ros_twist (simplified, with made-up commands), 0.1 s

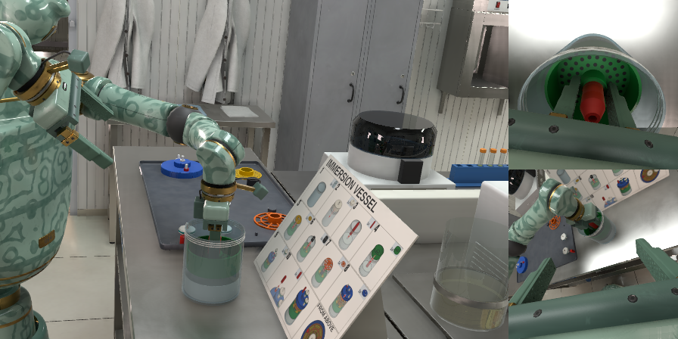R 419 -226 1241, 48 59 -65, 44 -80 -40, 110. L 552 -16 968, 1 1 -100, 28 -96 -1, 35. Base. Camera 900 -1082 1522, -24 92 -31, 96 28 9

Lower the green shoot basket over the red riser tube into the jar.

right_twist: {linear: {x: 0.000, y: 0.000, z: 0.000}, angular: {x: 0.00, y: 0.00, z: 0.00}}
right_gripper: {position: 0.110}
left_twist: {linear: {x: 0.006, y: -0.004, z: -0.059}, angular: {x: 0.00, y: 0.00, z: 0.00}}
left_gripper: {position: 0.000}
cmd_vel: {linear: {x: 0.000, y: 0.000}, angular: {z: 0.00}}
